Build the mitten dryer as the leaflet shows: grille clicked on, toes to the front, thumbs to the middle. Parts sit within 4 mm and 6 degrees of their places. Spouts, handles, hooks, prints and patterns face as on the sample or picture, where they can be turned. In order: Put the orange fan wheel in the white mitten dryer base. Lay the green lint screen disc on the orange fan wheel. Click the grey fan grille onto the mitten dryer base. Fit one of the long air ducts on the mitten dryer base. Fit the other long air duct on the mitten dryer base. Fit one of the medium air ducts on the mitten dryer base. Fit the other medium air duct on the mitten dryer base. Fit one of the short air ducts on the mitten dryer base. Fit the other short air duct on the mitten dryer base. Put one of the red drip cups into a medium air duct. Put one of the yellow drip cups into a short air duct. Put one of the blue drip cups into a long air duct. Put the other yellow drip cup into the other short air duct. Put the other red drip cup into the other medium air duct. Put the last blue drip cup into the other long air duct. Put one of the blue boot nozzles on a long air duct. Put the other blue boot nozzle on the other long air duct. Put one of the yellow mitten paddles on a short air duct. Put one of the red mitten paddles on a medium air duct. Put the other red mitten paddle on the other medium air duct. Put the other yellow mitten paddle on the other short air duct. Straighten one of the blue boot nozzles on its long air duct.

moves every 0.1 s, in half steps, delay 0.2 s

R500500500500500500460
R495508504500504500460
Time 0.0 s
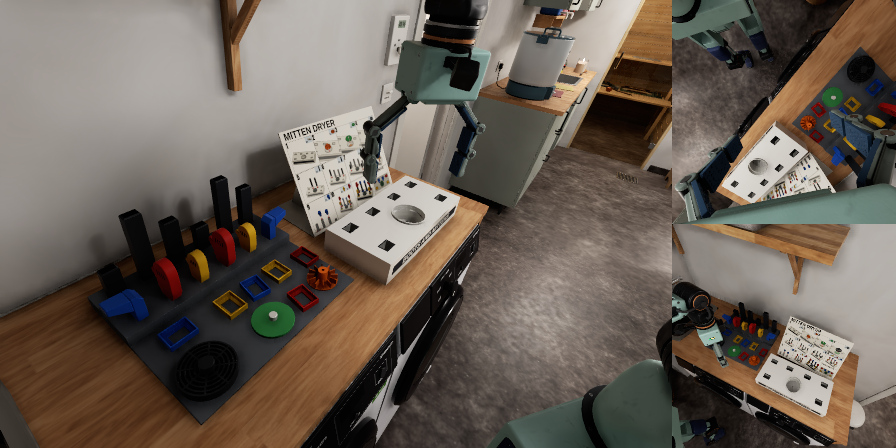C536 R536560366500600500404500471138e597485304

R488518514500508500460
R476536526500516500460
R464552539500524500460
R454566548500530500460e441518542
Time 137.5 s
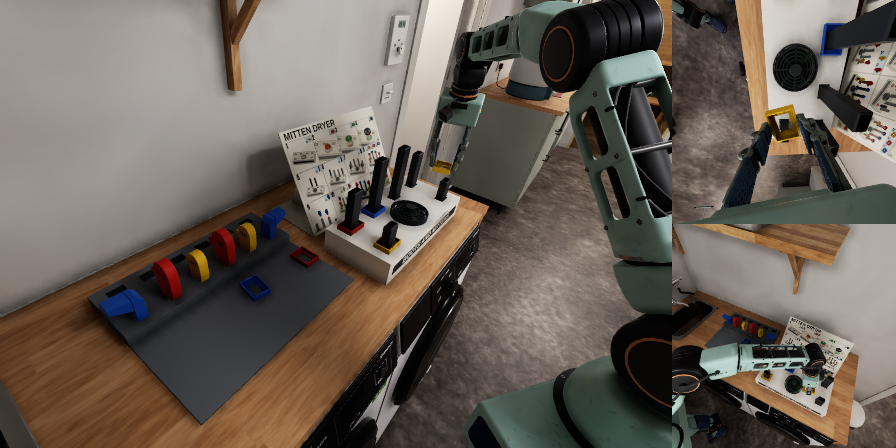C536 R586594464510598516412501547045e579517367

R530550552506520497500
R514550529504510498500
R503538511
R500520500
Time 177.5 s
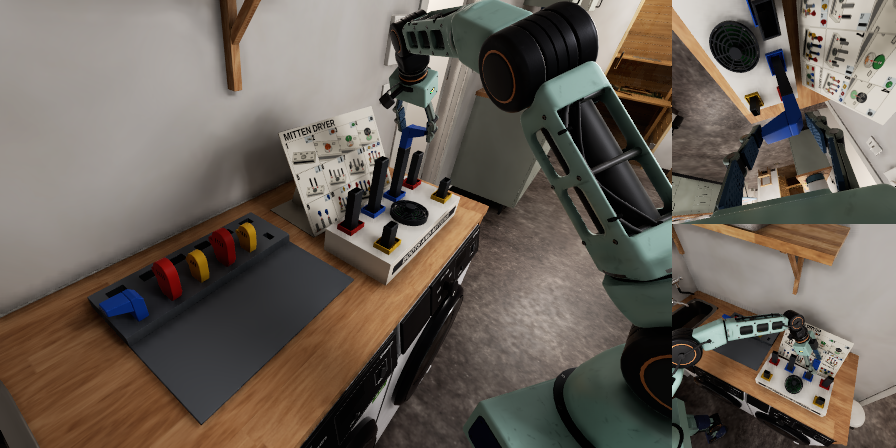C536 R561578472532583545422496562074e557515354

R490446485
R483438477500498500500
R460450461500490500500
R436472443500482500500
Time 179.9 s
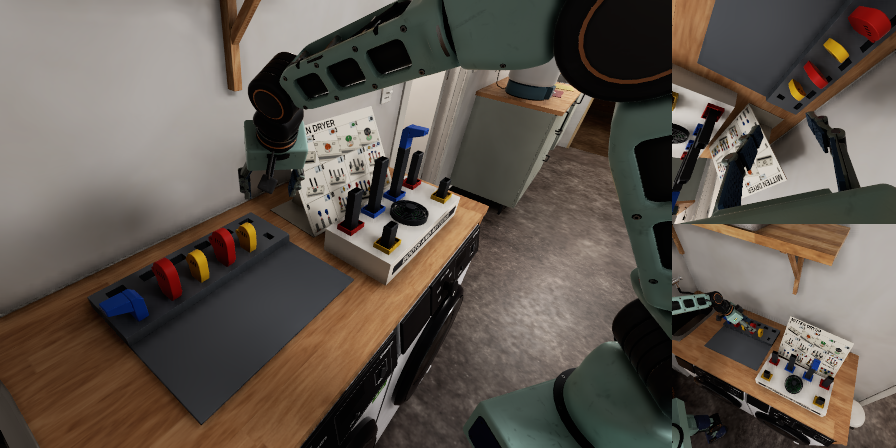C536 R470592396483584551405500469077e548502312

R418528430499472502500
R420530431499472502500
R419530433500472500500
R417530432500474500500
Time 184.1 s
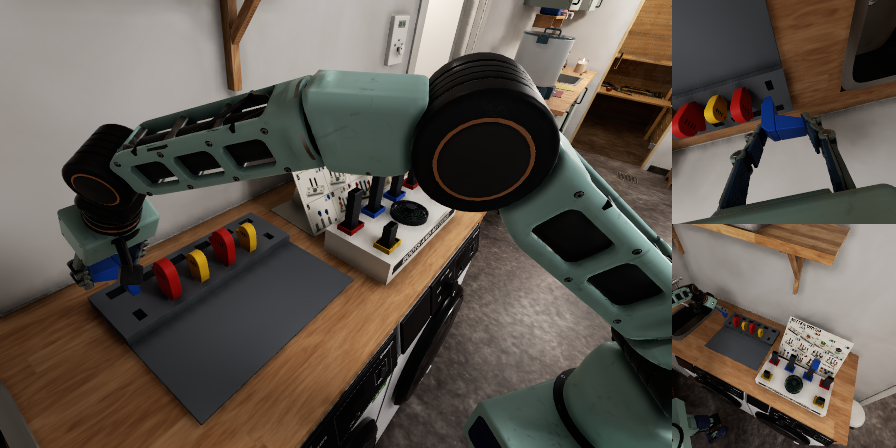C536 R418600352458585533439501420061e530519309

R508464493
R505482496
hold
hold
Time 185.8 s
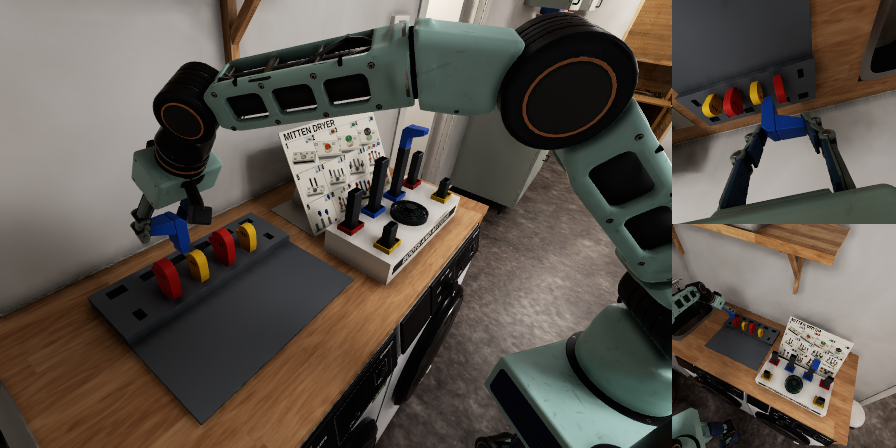C536 R439592374459585533439501421061e552515331

B521468499
R498500499 B519471499
B516476500
B513480500
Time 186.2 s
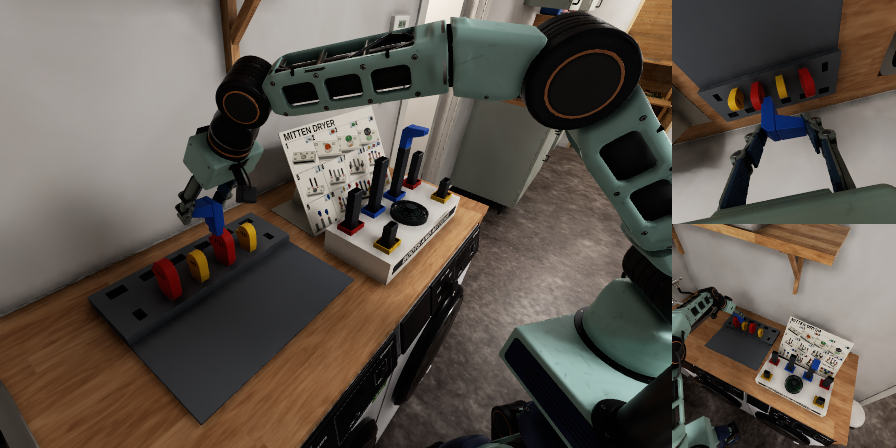C536 R449592386459585533439501421061e563515344

B510485500
B506491500
B502496500
hold
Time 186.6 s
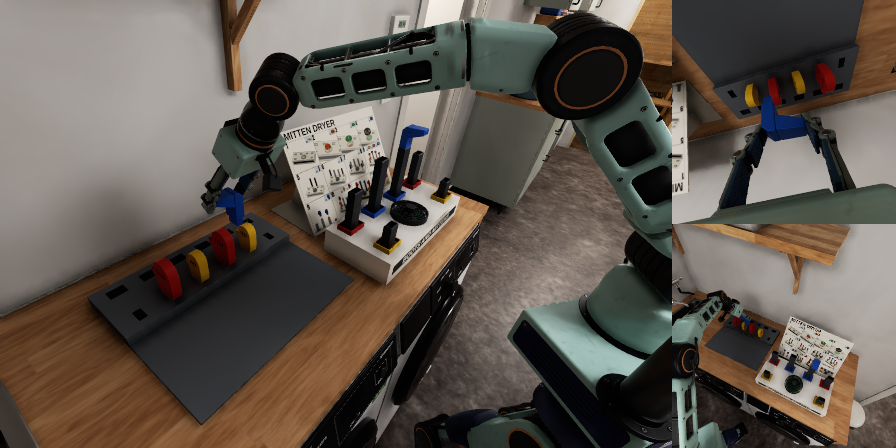C536 R455592393459585533439501421061e568515351

hold
hold
hold
hold
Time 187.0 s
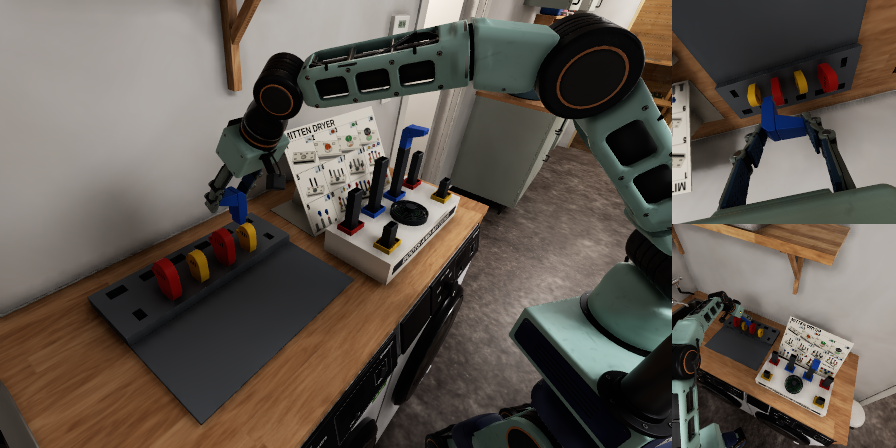C536 R455592393459585533439501421061e568515351

R510496506500496500500
R520492514500490500500
R534484524500480500500
R548480532500474500500
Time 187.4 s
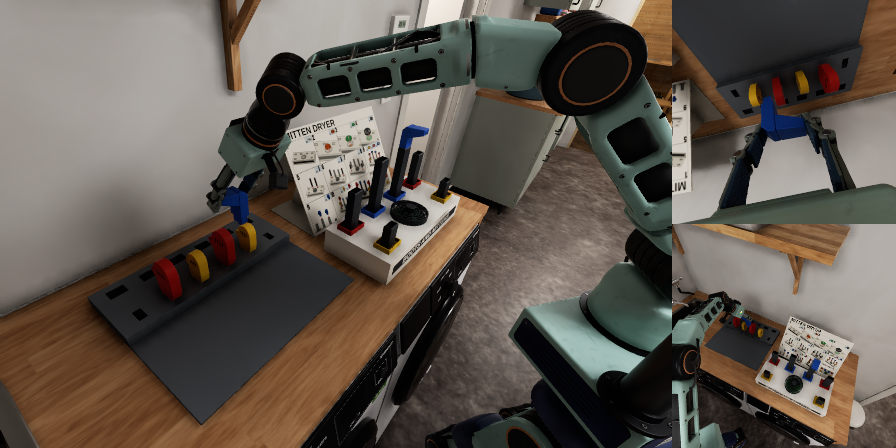C536 R458591395457585531443501418061e571513352

R561476539498470499500
R566474542498468499500
R566474545498466499500
R566474545500464500500
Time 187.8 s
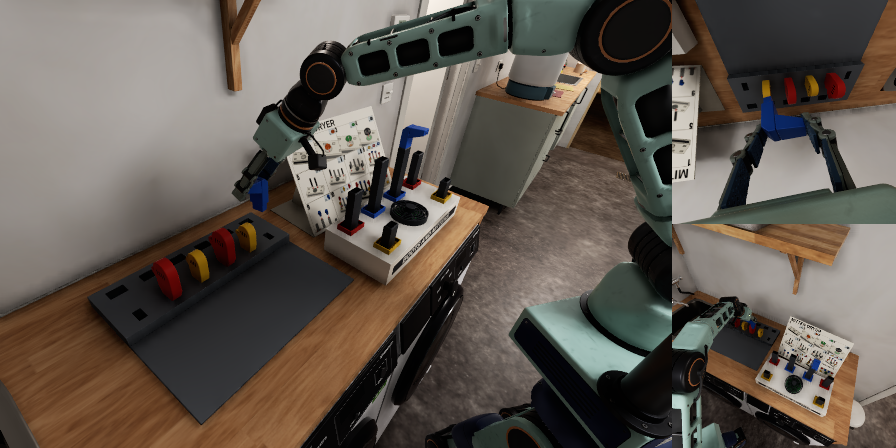C536 R470587402452585521461501408061e584503362

R566474545500464500500
R566474545498466499500
R566474545499466497500
R566472545501464498500
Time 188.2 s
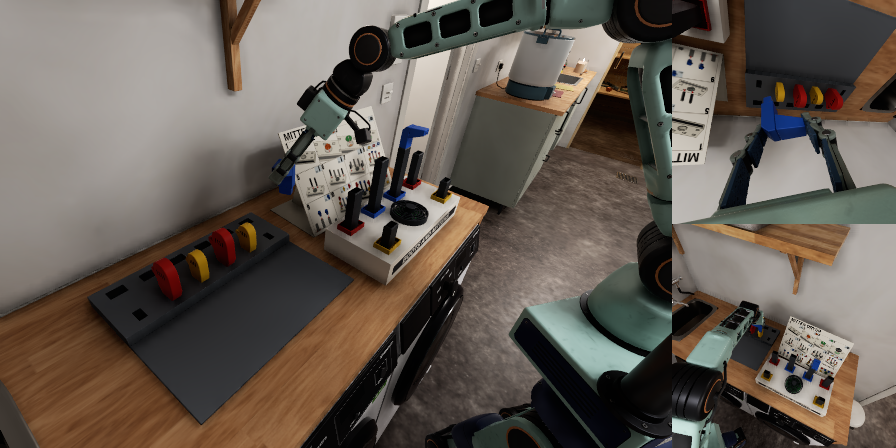C536 R484581412448585508486500401061e598497373

R569474544500464500500
R568476546500464500500
R568474546500464500500
R566476545499464497500
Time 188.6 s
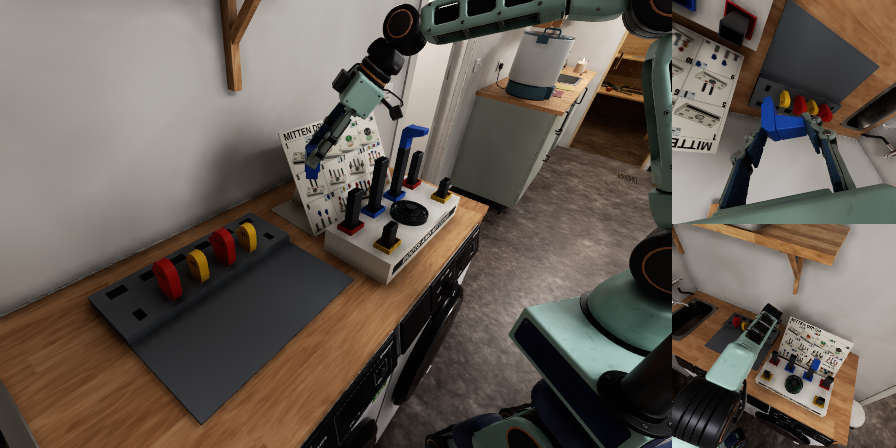C536 R499575421447585494512500401061e609496381

R567476543499466497500
R566476545500466500500
R568476546500464500500
R568476546498464499500
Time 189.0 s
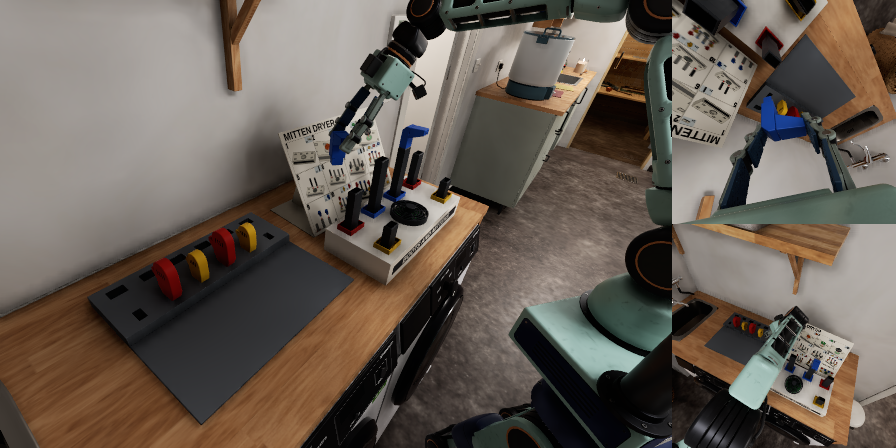C536 R514569431451585480538500407061e615498388

R566476545499466497500
R569478544501466498500
R569478544500464500500
R565482544500466500500
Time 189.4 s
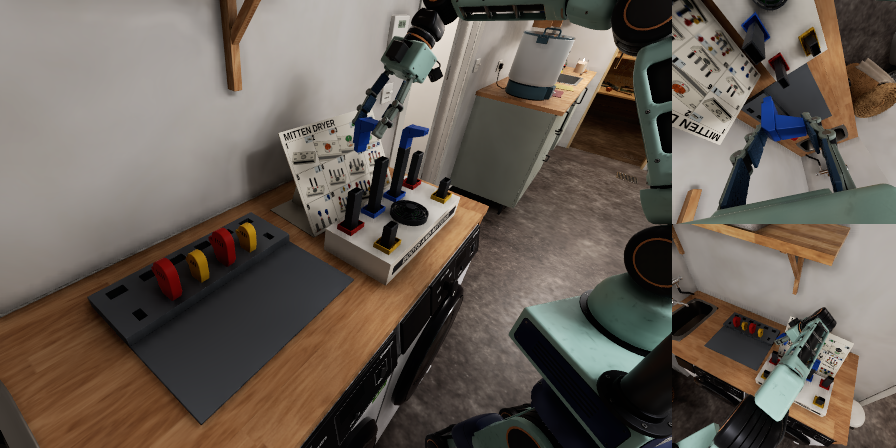C536 R529564440459585468561500421061e617504398

R556506539501472498500
R544528528499476497500
R525536517498486499500
R508534507
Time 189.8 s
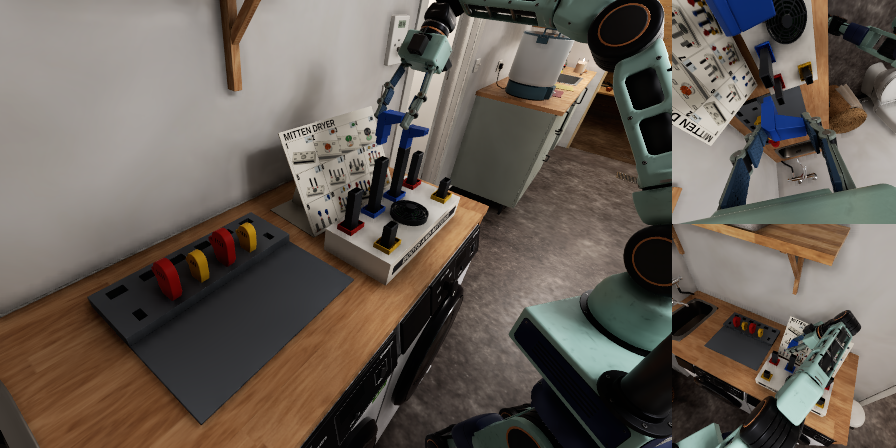C536 R542565448468585458578499437061e617512407

R501520498
hold
R499500502
hold
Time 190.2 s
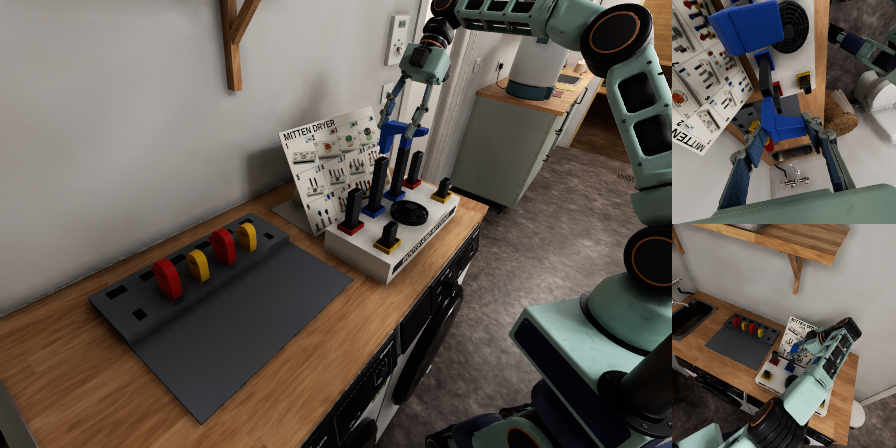C536 R543569449468585458578499438061e618512408

R500502500
R500508500502498501500
R501514503503498499500
R501518503
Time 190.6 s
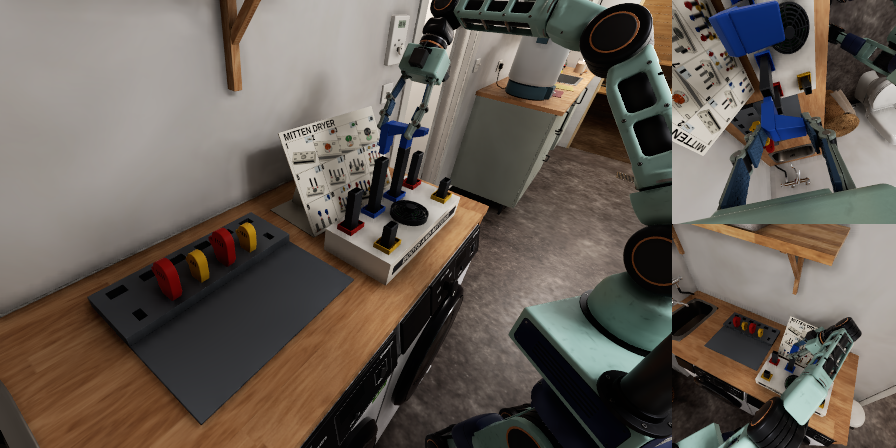C536 R543570449468585459578499438061e618513408

R499518502
R499518502502500501500
R500518500
R500520500
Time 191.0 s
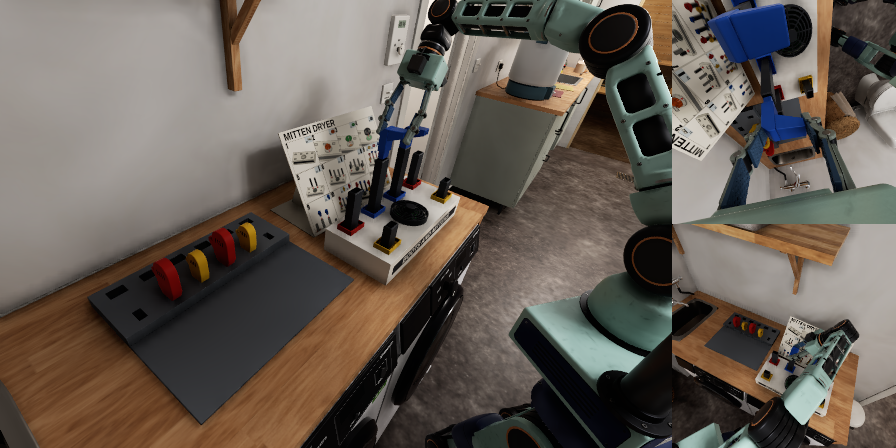C536 R543574449468586459579500438061e618513408

R500522500
hold
R499510502
hold
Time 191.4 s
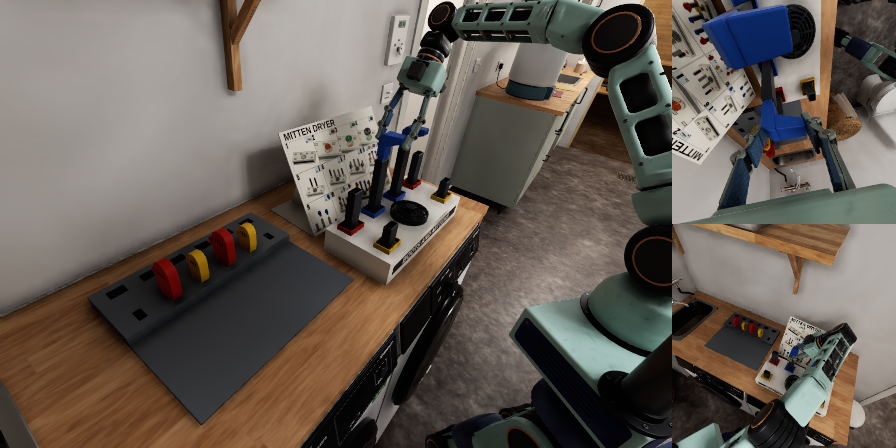C536 R543577449468586460579501438061e619513408

hold
R500512500
R500518500
R502522501498500499500
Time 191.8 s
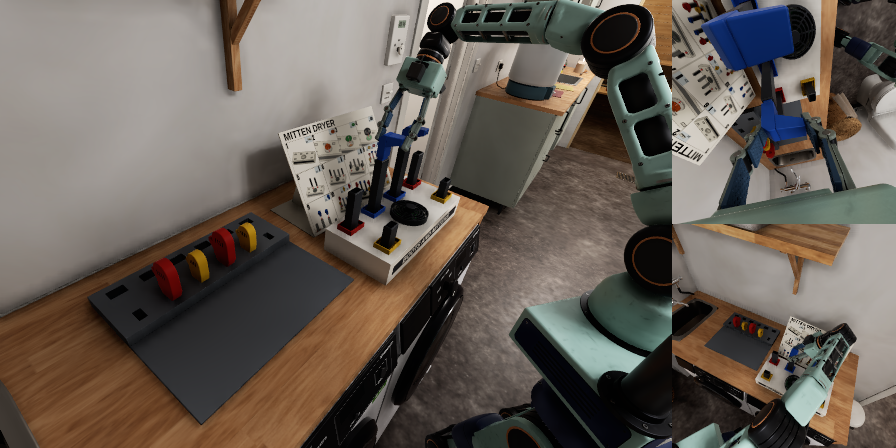C536 R543577449468586460579501438061e619513408

R502522501
hold
R499516502
R499508502499500497500
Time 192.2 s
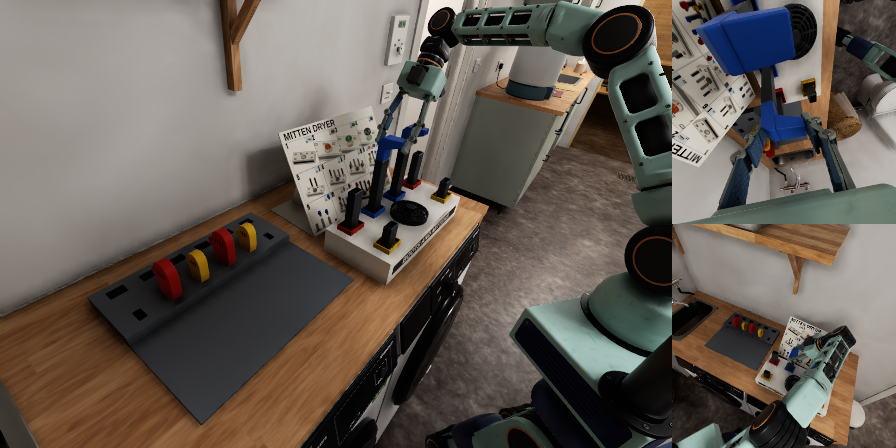C536 R543579449467585459579501438061e620513409

R499500502499500497513
hold
R500498500
hold
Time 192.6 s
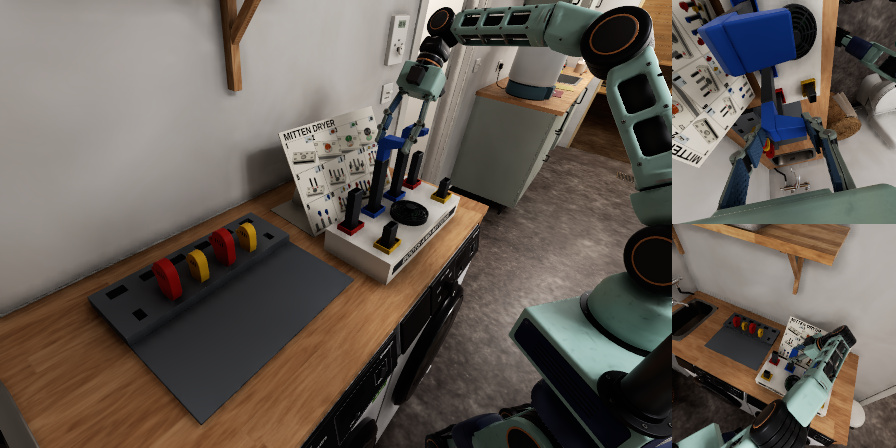C536 R543579449468585459579500438071e619514409

hold
hold
R501486503
R503468506500500500466
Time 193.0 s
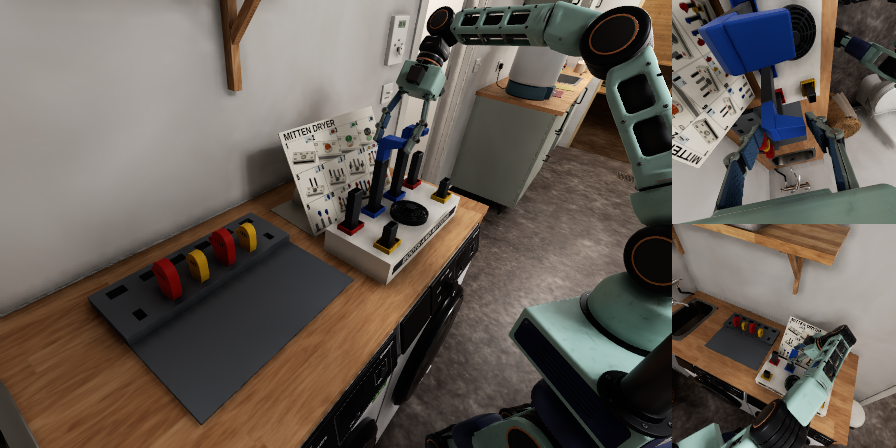C536 R543578449468585459579500438074e619513409

R507448508
R505438507500502500500
R480448491499514502500
R452470468498526503500
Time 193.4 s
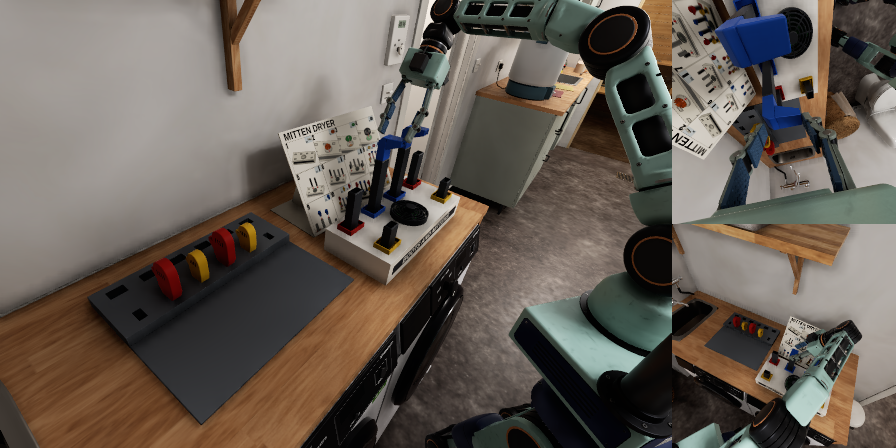C536 R544567451467585460577500437042e618513408

R431496447496532502500
R425516441496534502500
R421526441498536503500
R422526439498536503500e492460442
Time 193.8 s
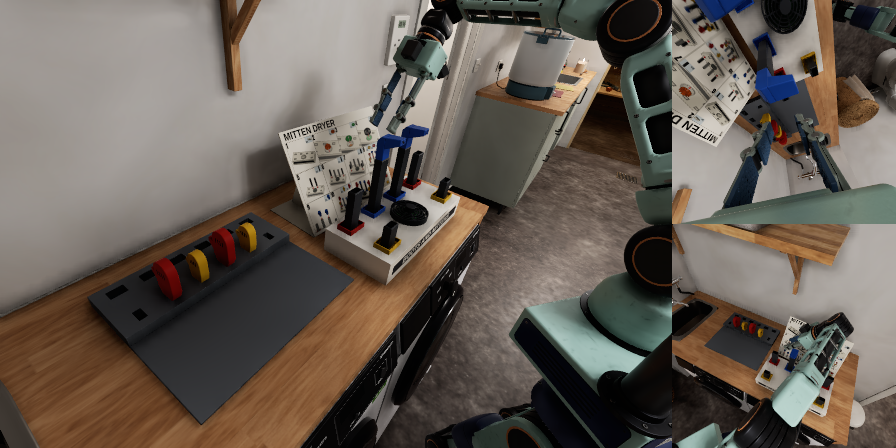C536 R531566442458584466563500422040e619505400

R422524439498536503500
R423524442500536504500
R423524442500536504500
R423524437499538506500
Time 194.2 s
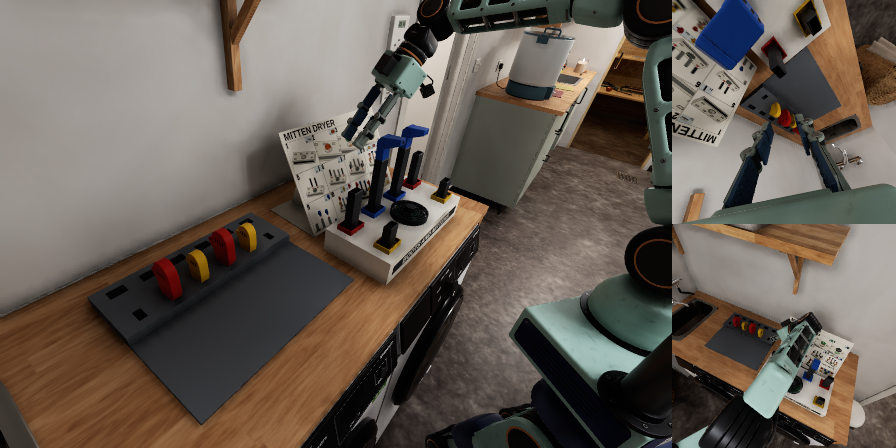C536 R514572429448583478540500408040e616498389

R422524439500536504500
R424526440500536504500
R423526442500536504500
R424524440501536503500
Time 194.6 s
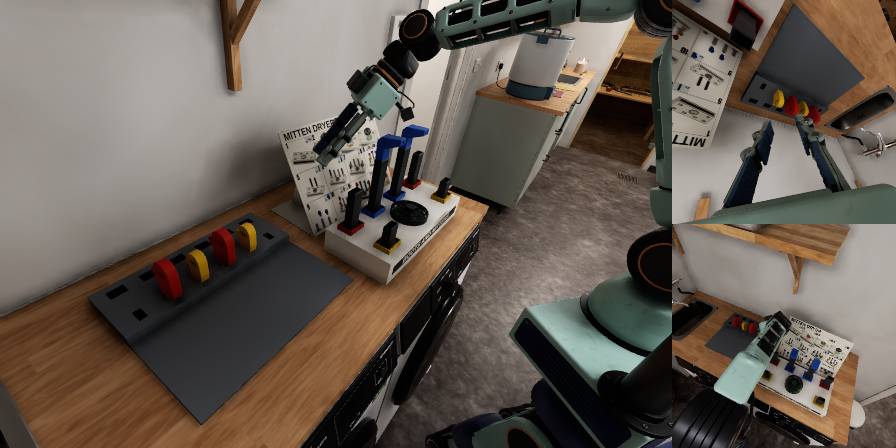C536 R496577416441581493513500401040e610495379

R424524440500536500500
R422526439499536497500
R424526440500536496500
R422526439500536496500
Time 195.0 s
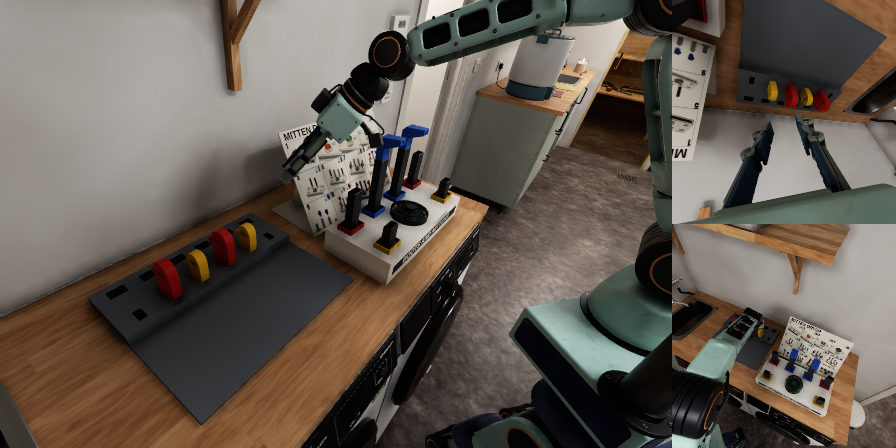C536 R480583404442581508486500401040e598496369

R422530439500536496500
R420536443501536498500
R420548450502534504500
R423560458506532510500
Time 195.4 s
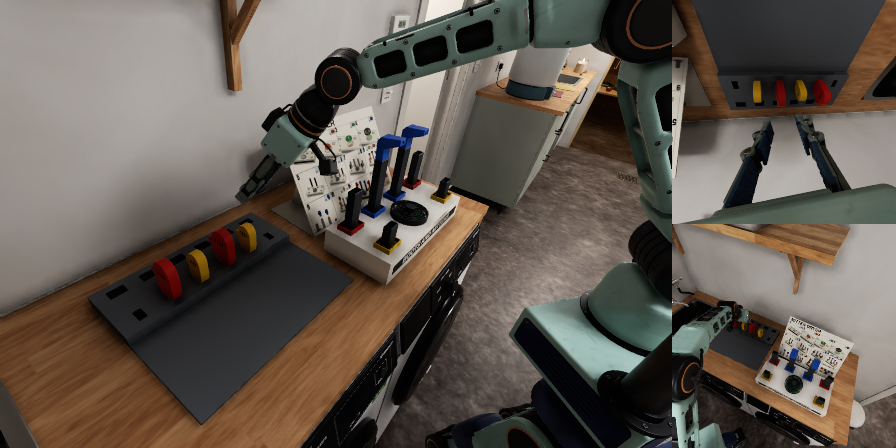C536 R463589391448583523460501408040e580504354

R429572471508526514500
R435580481508520514500
R447584495506514510500
R460580505503508506500
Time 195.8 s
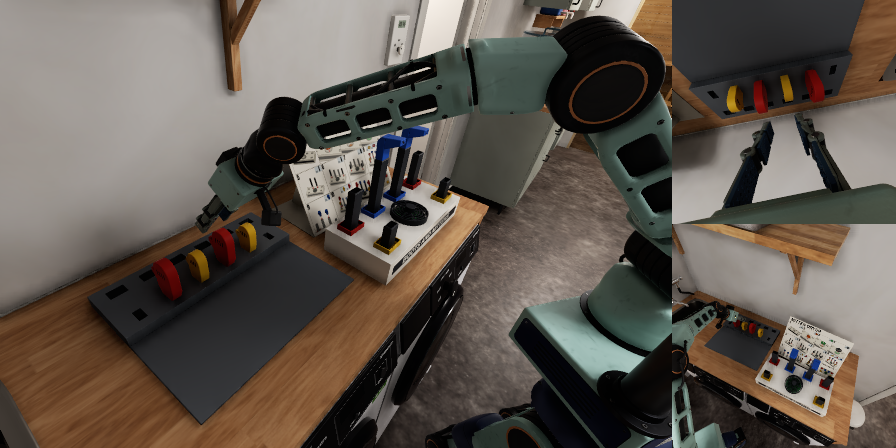C536 R447604384448577537443501418040e564520340

R475562511501504505500
R487542511501502503500
R494520506
hold
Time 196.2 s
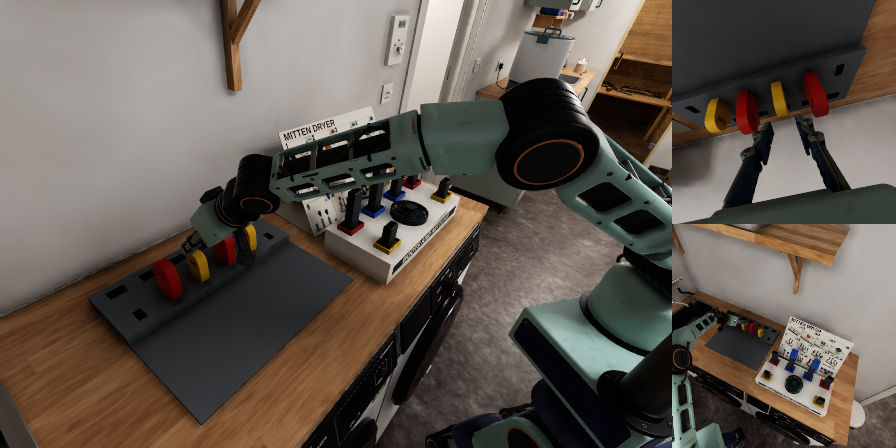C536 R440617385447574541440501420040e557532337

hold
hold
R497512505
R493526508
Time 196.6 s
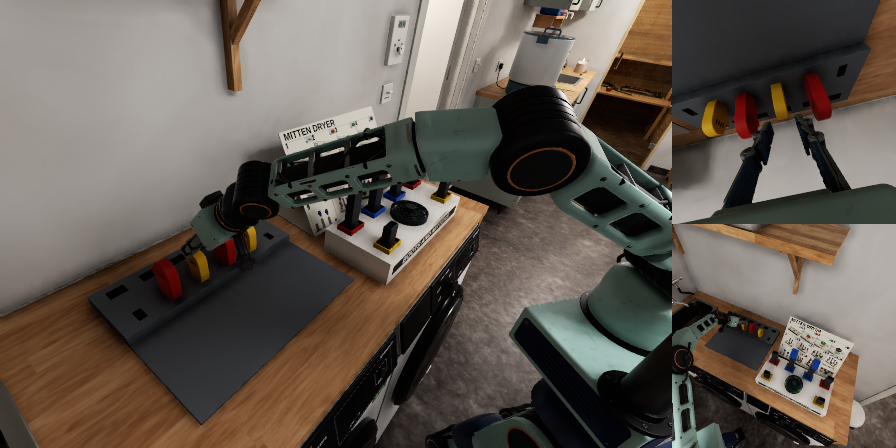C536 R440618385447574541440501420040e556533337

R488540509
R486542508
R488540509
R489534507500500500460
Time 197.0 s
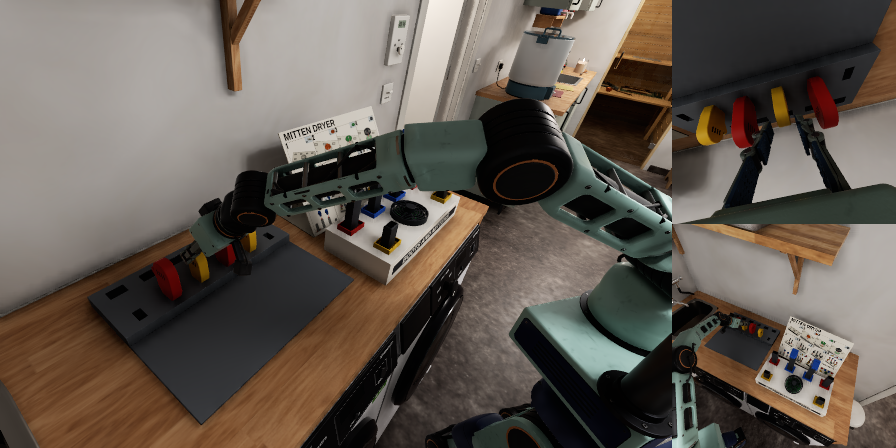C536 R438626387447575541440501420040e553539339

R493522505
R498514503
R499504502
R499502502
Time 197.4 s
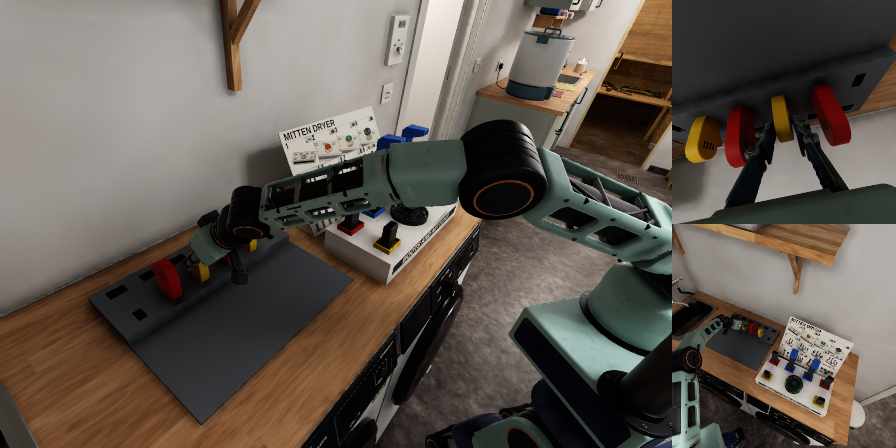C536 R436631388448575541440501420022e551544340

hold
hold
hold
hold
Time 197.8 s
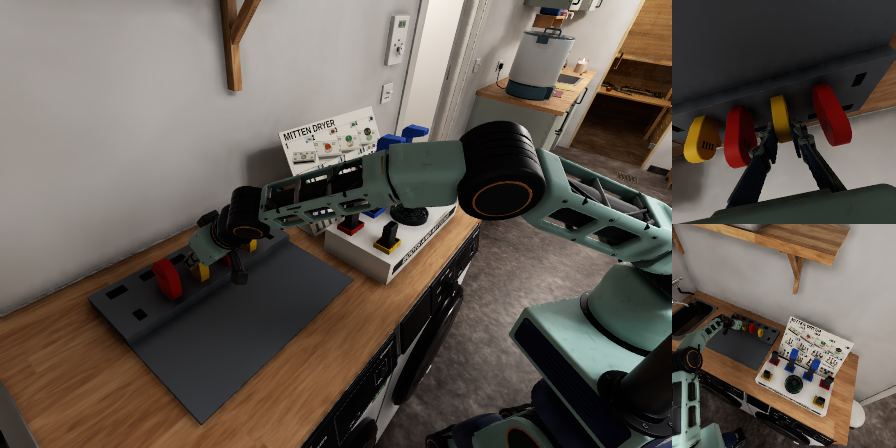C536 R436631389447575541440501420021e551544340

R500486500
R500470500
R500452500
R502442501
R506428501500502500500
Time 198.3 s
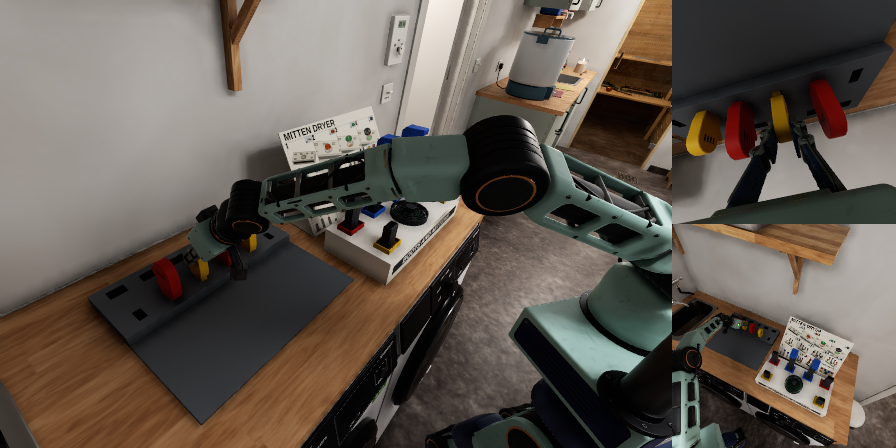C536 R436625389448575541440501420021e552541340

R514410503500506500500
R529400505500514500500
R547406511500520500500
R565420519500528500500
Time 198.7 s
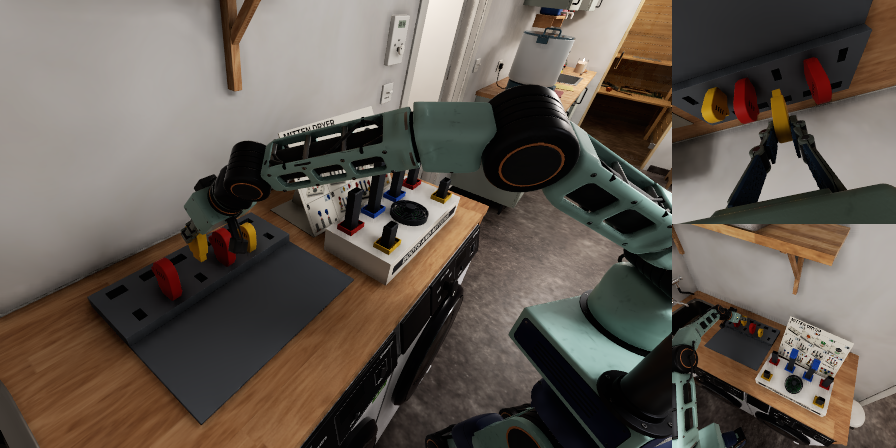C536 R440607389449575543436501423021e557530340

R579436522501534498500
R584450523501538498500
R587456522500540500500
R588464523500540500500
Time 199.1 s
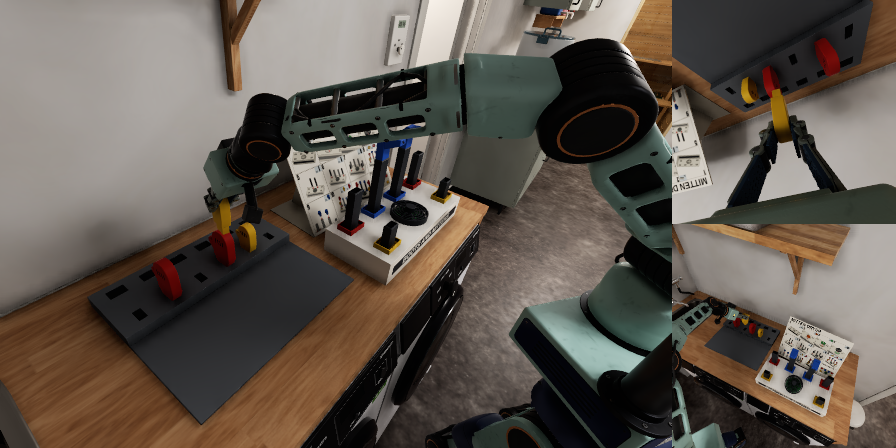C536 R456592393460574554420501440021e566519333

R587470525501538498500
R586474524501538498500
R587478522501538498500
R588480523501540498500
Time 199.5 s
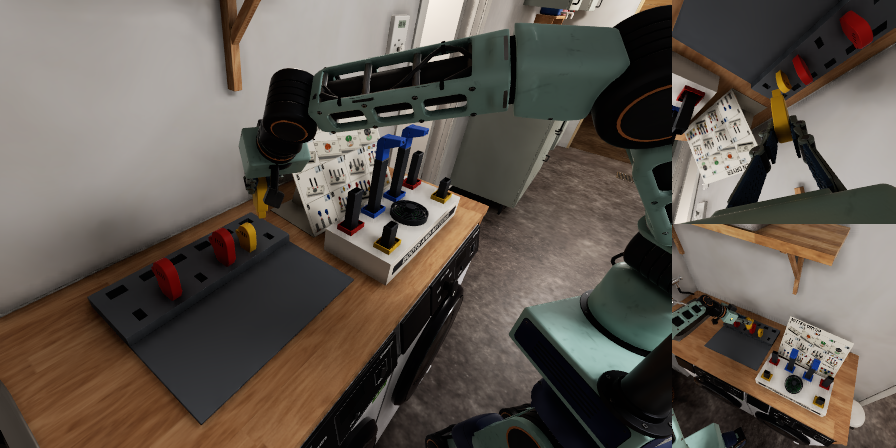C536 R475585398477574563406500465021e572512327

R588482523501540498500
R586484524501540498500e513492485
R587488522500538500500e512494486
R587492522500538500500
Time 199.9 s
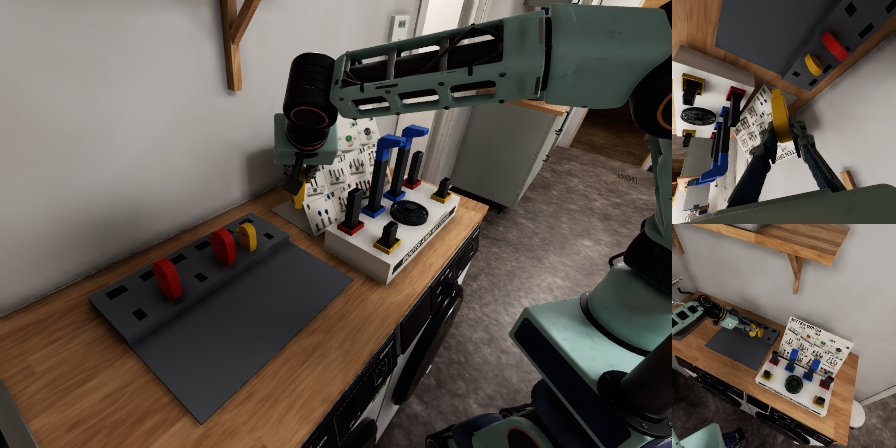C536 R494580403495574567400500493021e577509324

R588494523501538498500
R588496523501540498500
R587500522501538498500
R587504522499538497500
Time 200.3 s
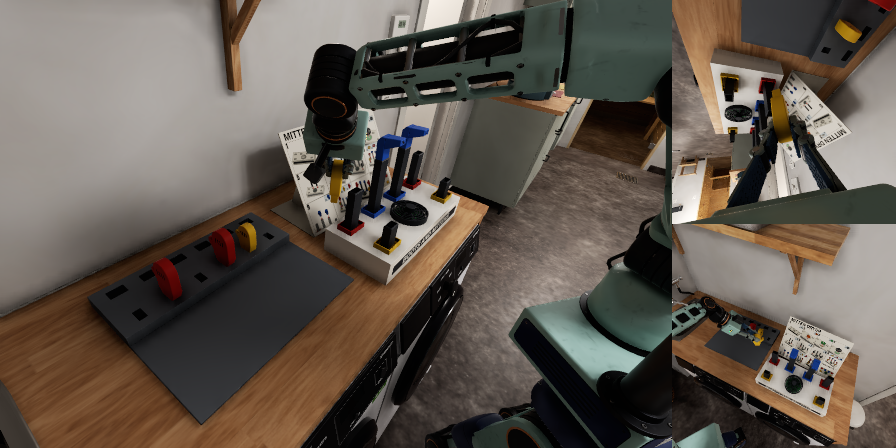C536 R513579407514574566402500521021e580507323

R587508522498538499500
R587514522500538500500
R583520520500536500500
R572540516501532498500
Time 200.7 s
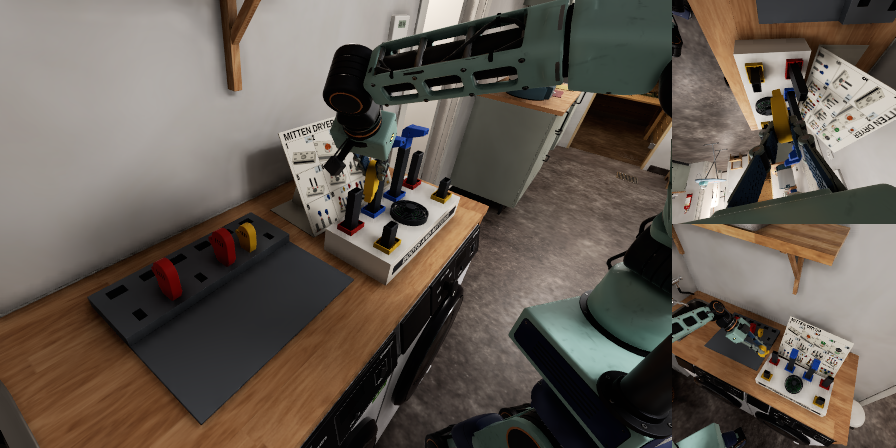C536 R532581412532574559412500547021e581506324

R552556514501524498500
R528554507
R511542501500504500500
R501522498
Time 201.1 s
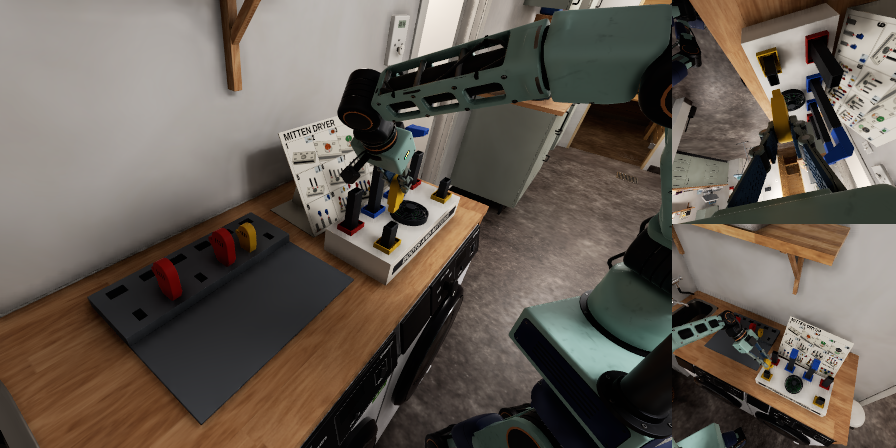C536 R544591414543574553422501562021e578508325

hold
hold
hold
hold
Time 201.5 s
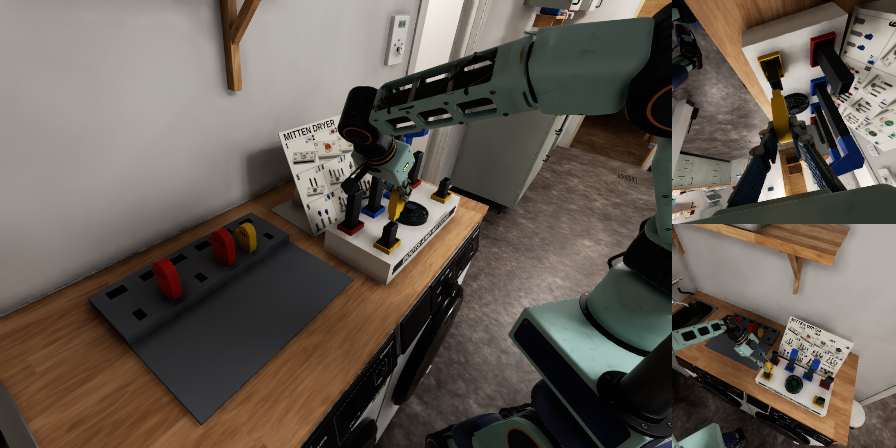C536 R544594414543574552422500563021e577509325

R499508502
R497516501498500499500
R498520499
R498520499
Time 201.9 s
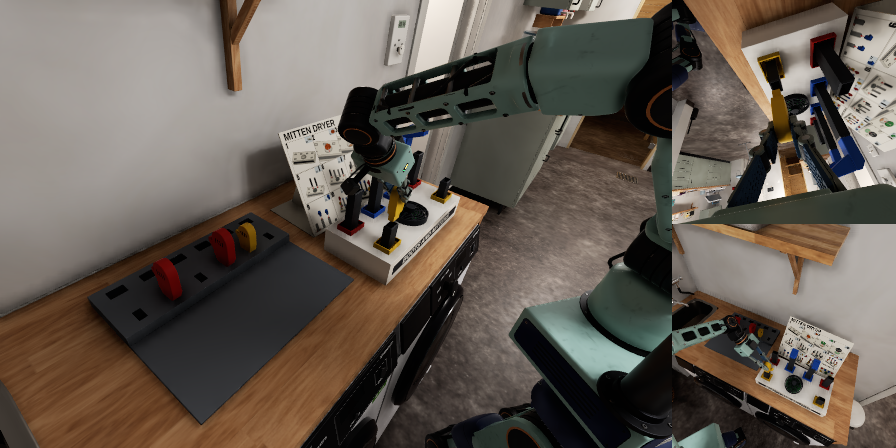C536 R544595414543574552422501563021e576510325

R500518500
R500518500
R500520500
R502522501
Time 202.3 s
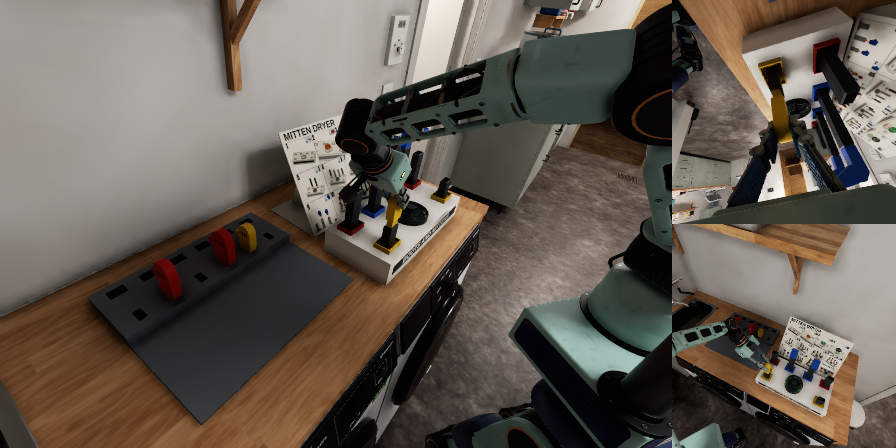C536 R543600414543574552422501563021e574511325

R502518501
hold
hold
hold
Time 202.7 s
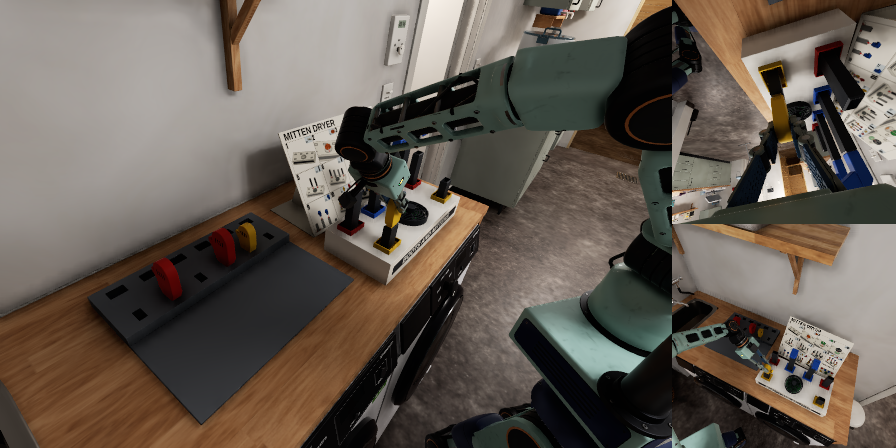C536 R543601414543574552422501563021e573512325

R502518501497500501500
R502526501
R502522501
hold
R502508501
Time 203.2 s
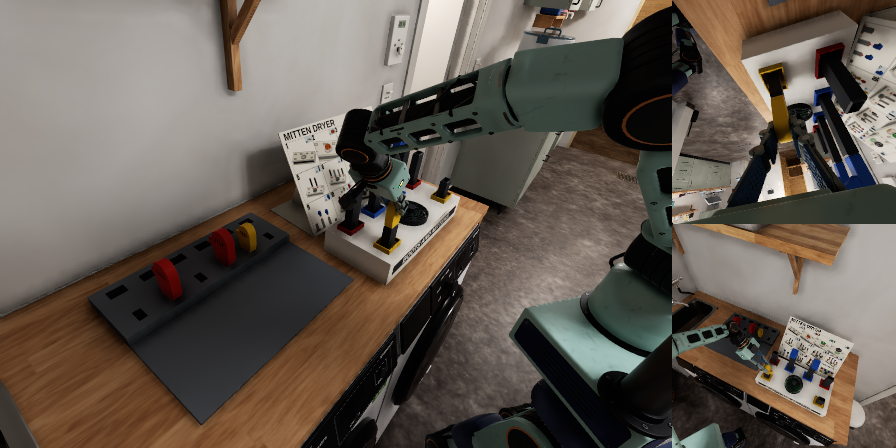C536 R544603414542574552422501563021e573513325

R502502501498502499512
R502500501
R502500501498500499500
hold
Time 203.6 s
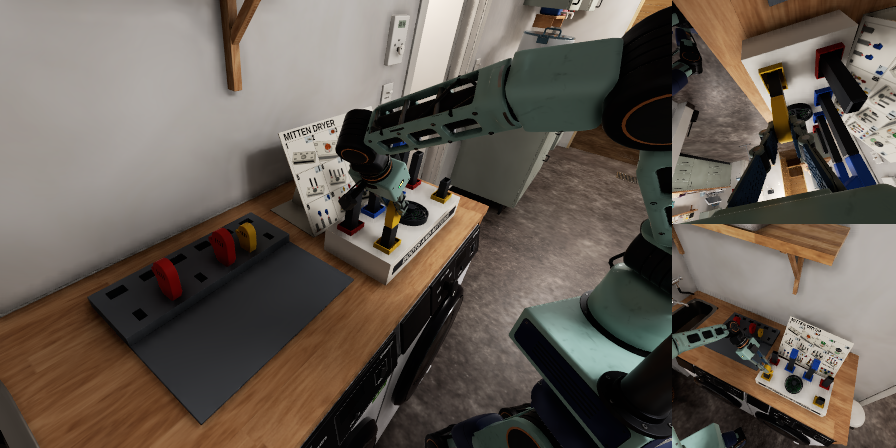C536 R544603414543574551422501563023e573513326

hold
hold
R497484494
R493468489500500500507
